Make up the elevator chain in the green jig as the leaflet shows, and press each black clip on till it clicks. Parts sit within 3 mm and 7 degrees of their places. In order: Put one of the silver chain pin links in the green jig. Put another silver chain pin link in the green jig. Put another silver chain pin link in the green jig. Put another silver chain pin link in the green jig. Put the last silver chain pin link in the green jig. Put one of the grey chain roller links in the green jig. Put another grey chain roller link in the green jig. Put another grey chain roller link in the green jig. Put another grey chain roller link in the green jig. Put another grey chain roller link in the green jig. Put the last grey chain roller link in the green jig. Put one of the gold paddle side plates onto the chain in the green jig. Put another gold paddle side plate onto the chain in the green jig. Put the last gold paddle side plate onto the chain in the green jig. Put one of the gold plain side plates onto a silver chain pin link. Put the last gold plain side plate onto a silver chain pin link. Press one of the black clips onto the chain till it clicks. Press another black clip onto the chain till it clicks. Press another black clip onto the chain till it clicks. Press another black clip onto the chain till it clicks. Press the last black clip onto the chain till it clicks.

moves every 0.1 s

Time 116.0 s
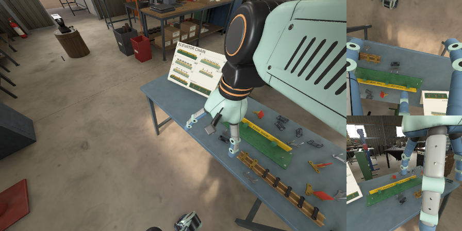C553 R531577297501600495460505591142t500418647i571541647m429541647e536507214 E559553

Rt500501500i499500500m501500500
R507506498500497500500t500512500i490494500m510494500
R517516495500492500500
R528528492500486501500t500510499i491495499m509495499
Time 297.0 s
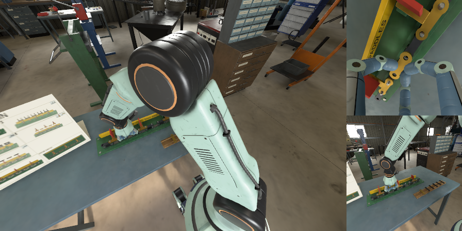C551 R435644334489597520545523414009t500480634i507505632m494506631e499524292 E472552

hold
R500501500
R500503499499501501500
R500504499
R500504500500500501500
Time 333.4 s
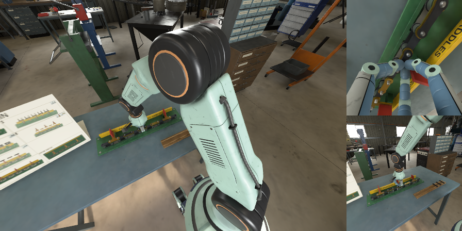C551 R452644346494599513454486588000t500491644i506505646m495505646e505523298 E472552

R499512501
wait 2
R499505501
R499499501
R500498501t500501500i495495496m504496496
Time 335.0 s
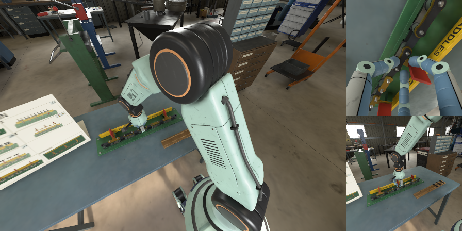C551 R452642345495599513454486588020t500482647i516509647m484509647e507522297 E472552

R501472500500501500500
R505470500500503500500
R515477500499507500500
R527488501498512501500
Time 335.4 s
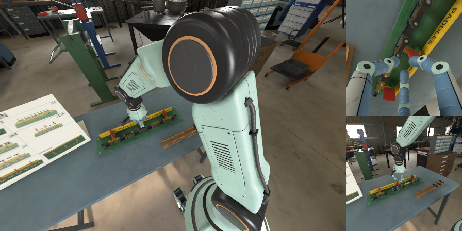C551 R455630345495599513459486590020t500482647i516509647m484509647e513517292 E472552

R542497503497519501500
R554503503496525502500
R559506503496530502500
R561507503496534501500
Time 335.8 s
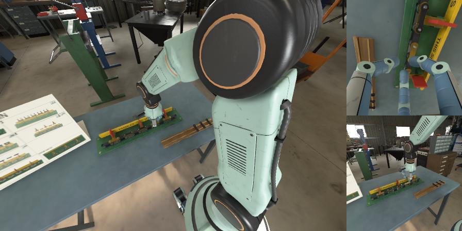C551 R477631346495599509494491599020t500482647i516509647m484509647e523512290 E472552

R560508503496535501500
R560509503496535501500
R561509503496535500500
R561509503496535499500
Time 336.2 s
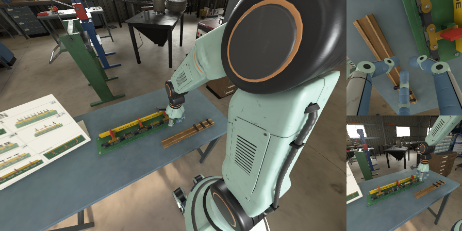C551 R504634347497600505546497589020t500482647i516509647m484509647e531510288 E472552

R560509504497534499500
R559510503497531499500
R553513503497526499500
R544515503498521498500
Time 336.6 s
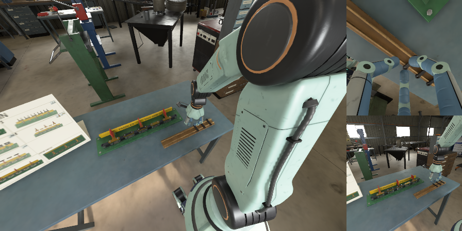C551 R529639349498600501582501558020t500482647i516509647m484509647e536510291 E472552

R528514502499513498500
R514512501500507499500
R505507500
hold
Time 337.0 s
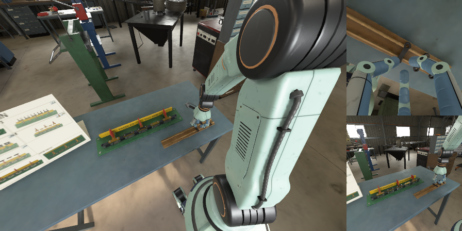C551 R538644349499600500589501546020t500482647i516509647m484509647e538512296 E472552

hold
R498504502
R497510503
R498514502
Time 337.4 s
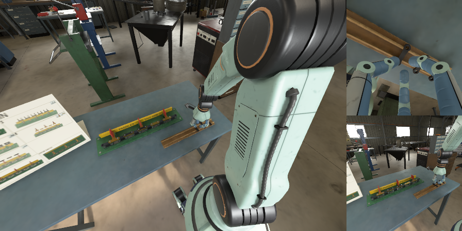C551 R537646350500600500589500546020t500482647i516509647m484509647e537513298 E472552

R499515501
R500513500
R500509500
R500504500
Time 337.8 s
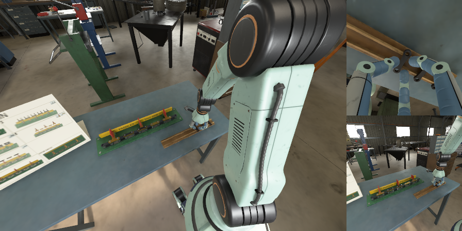C551 R537651350500600500589500546020t500482647i516509647m484509647e537515302 E472552

hold
Rt500505500i495497500m505497500
hold
Rt500505500i495497500m505497500
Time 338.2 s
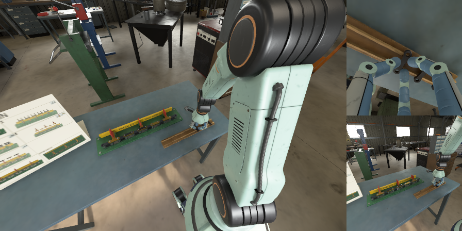C551 R537651350500600500589500546016t500484647i514508647m486508647e537516302 E472552

Rt500505500i495497500m505497500
Rt500500499i495497500m505497500
Rt500499499i494496499m506496499
Ri494496499m506496499
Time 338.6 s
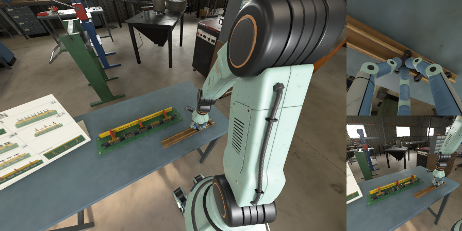C551 R537651350500600500589500546007t500486647i509506648m491506648e537515302 E472552

Rt500505499i496497497m504497497
Rt500508498i493496495m507496495
Rt500508498m507496495
R500500500t500507497i492495495m508495495
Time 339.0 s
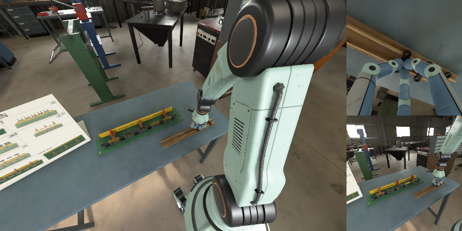C551 R537651350500600500589500546000t500490646i506504646m494504646e537515302 E472552

R500496500t500506497i491495494m508495494
R500490500i491494494m509494494
R500481500
R500475500
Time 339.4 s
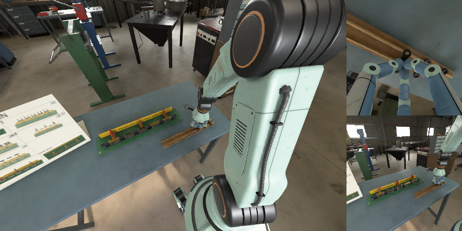C551 R537648350500600500589500546000t500490646i506504646m494504646e537513298 E472552

R500478499
R500484500
R500491501
hold
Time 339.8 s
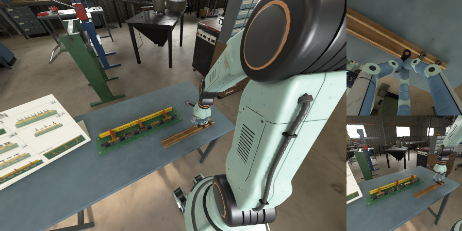C551 R537639350500600500589500546000t500489646i506503646m494504646e538511292 E472552

hold
hold
R487499501499493500500
R472498502499485500500
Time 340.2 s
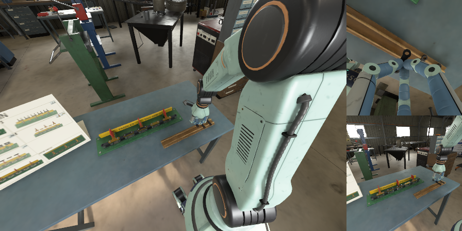C551 R533639350500600499585500553000t500489646i506503646m494503646e537511293 E472552

R459497504499477500500
R451496504499470500500
R449496504499465501500
R450496504498464501500
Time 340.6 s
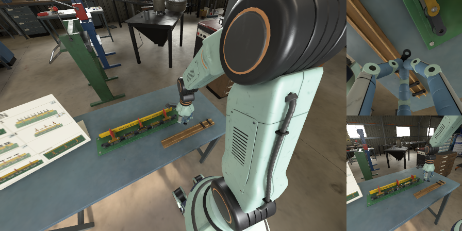C551 R512637352501600498552502586000t500489646i506503646m494503646e531512294 E472552

R452496505498464501500
R454496505498465502500
R454496504499465503500
R453497504499465503500
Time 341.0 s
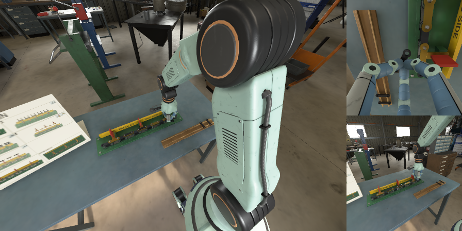C551 R491635354501600496500504600000t500489646i506503646m494503646e524516298 E472552

R450498504498465502500
R449501505498467502500
R459506504499474502500
R475510502500484502500
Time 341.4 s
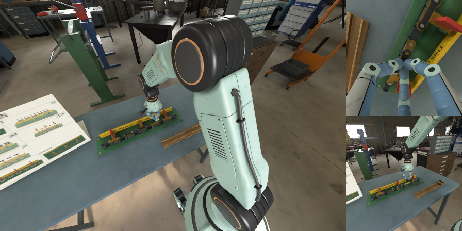C551 R472637355501600493457506590000t500489646i506503646m494503646e515522303 E472552

R488511501500492502500
R496510501
R500506500
hold
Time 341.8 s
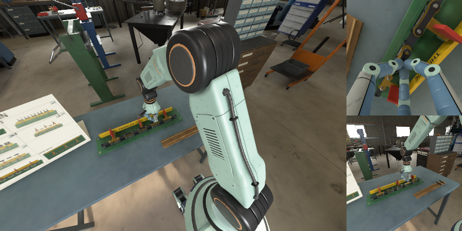C551 R470640356500600493453506588000t500489646i506503646m494503646e512524305 E472552

hold
hold
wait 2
R500501500
R500503500500501500500
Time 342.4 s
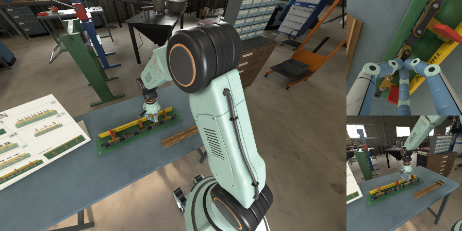C551 R470641356500600494453506588000t500489646i506503646m494503646e512524305 E472552

R500505500
R501505500
R500505500
R500505500
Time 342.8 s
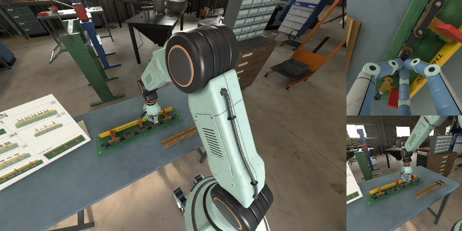C551 R470643355500600493454506589000t500489646i506503646m494503646e511525306 E472552

R500505500
R500504500
R500503500
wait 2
R500505500
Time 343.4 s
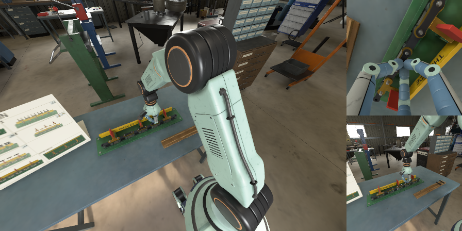C551 R470644356500600493454506589000t500490646i506504646m494504646e511525307 E472552

R500507500
R500509500
R500510500
R500511501
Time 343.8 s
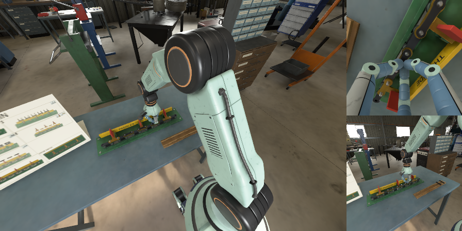C551 R470644356500600493454506589000t500490645i506504646m494504646e511526307 E472552

R500513501
Rm508495495
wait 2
R500507501
R500503501
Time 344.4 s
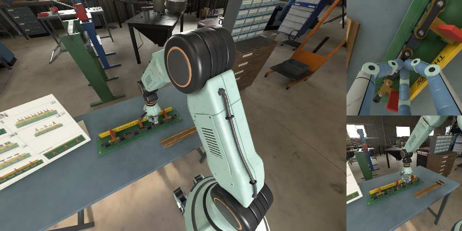C551 R470644356500600493454506589000t500490645i506504646m494504646e511526307 E472552

R500502501t500503499i496497497m504497497
R500502500501500500500t500497500i504502499m496502499
Rt500493501i509505500m491505500
Rt500492502i509505501m491505501
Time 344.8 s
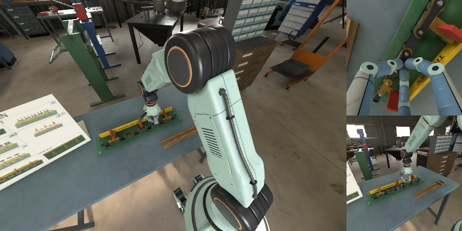C551 R470644356500600494454506589009t500488644i511506645m489506645e511526307 E472552

Rt500491503
Rt500492503
Rt500491503
hold
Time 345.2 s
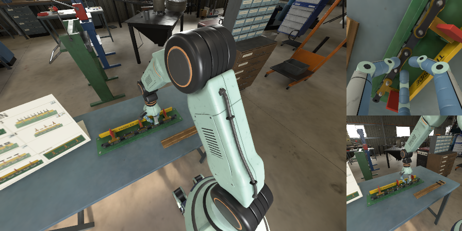C551 R470644355500600494454506589021t500480647i515509646m485509646e511525307 E472552

hold
Rt500502499
R500498500t500503499
R500491500t500503499
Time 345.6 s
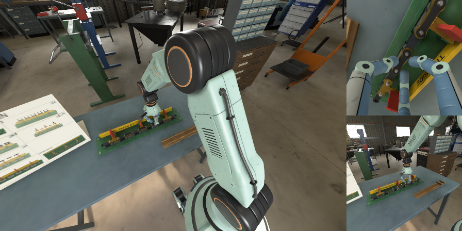C551 R470644355500600494454506589021t500480647i515509646m485509646e511525307 E472552

R502484500500501500500
R511482500500506499500
R521485500500511499500
R536490500501518499500
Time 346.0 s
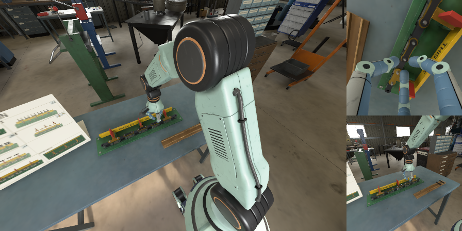C551 R475637355500600494462506592020t500481646i515509646m485509646e515521303 E472552

R549495500501525499500
R557499500501531498500
R559502500501535498500
R558503500501536498500
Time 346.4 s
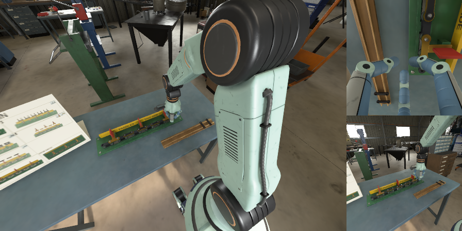C551 R501637355499600496513504599020t500481646i515509646m485509646e525516299 E472552

R557503499501536498500
R558503499501537498500
R558503500501536498500
R557504501501534498500
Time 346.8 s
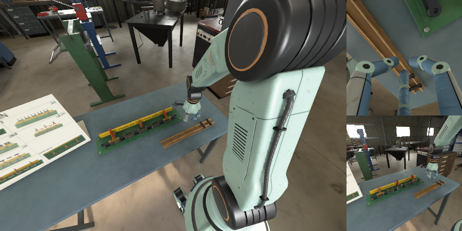C551 R524638355499600498558502582020t500481646i515509646m485509646e534513296 E472552

R557505500501532499500
R551508499501527499500
R541510500501521499500
R525511500501513499500
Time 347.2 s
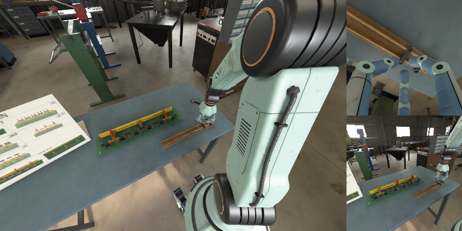C551 R547641355499600499587501549020t500481646i515509646m485509646e540513298 E472552

R512510500500506499500
R504506501500502499500
hold
hold
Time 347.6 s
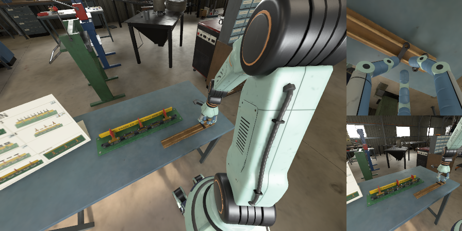C551 R549644355500600500589500546020t500481646i515509646m485509646e541514300 E472552

hold
R498505500
R497510501500499500500
R498514501
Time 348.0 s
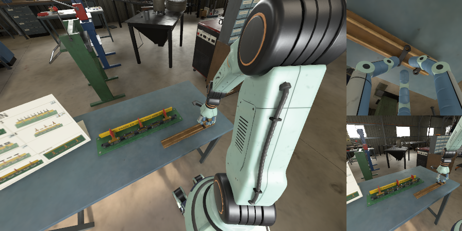C551 R548646355500600500588500547020t500481646i515509646m485509646e541515302 E472552

R499515500
R500513500
R500509500
hold
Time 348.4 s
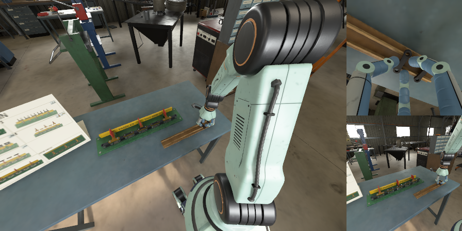C551 R548652355500600499588500547020t500481646i515509646m485509646e541517306 E472552

hold
Rt500505500i496498500m504498500
hold
Rt500505500i496498500m504498500
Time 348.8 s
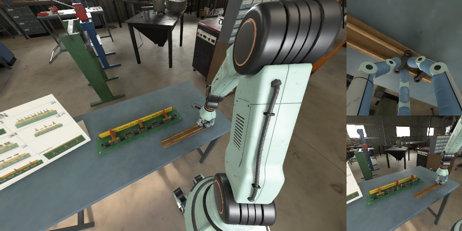C551 R548651355500600500588500547014t500485647i513508647m487508646e541517306 E472552

Rt500505500i496497500m504498500
Rt500505500i496497500m504498500
Rt500499500i495497500m504497500
Ri495497500m504497500
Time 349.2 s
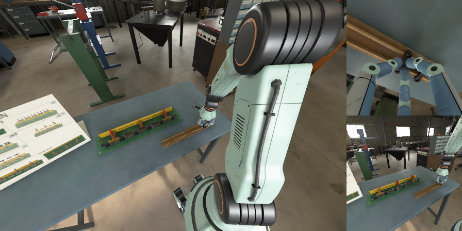C551 R548651355500600500588500547008t500486647i509506648m491506647e541517306 E472552

Rt500499499i494496499m505496499
Rm505496500
R500501500t500505498i495497496m504497497
Rt500508497i492495495m507496495
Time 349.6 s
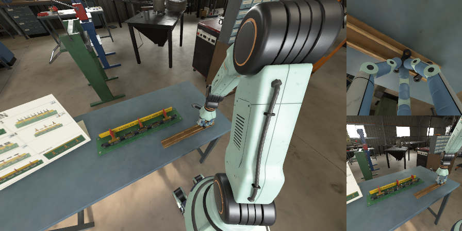C551 R548651355500600500588500547002t500487646i506504647m493504647e541517306 E472552

Rt500508497i492495495m507496495
R500500500t500506498i491495495m508496495
R500496500i490494494m509495494
R500490500t500506497
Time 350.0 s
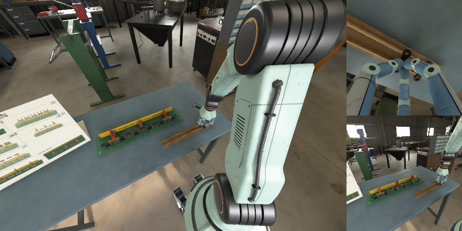C551 R548651355500600499588500547000t500489646i506503647m494503646e541517305 E472552

R500481500
R500475500
R500477500
R500483500
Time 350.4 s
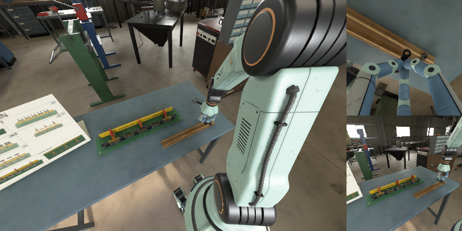C551 R548641355500600500588500547000t500489646i506503646m494503646e541513299 E472552

R500491501
hold
hold
hold
R485498501501491500500
